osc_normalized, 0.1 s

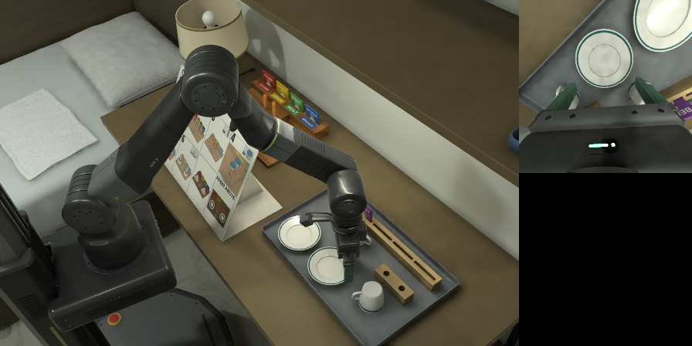R 558 -269 55, 0 0 -100, 35 94 0, 110. Base. Camera 187 -904 1126, 20 66 -72, 92 -38 -10

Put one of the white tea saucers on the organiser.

[-0.002, 0.001, -0.004, 0.000, 0.000, 0.000, -1.00, 0.000, 0.000, 0.000]
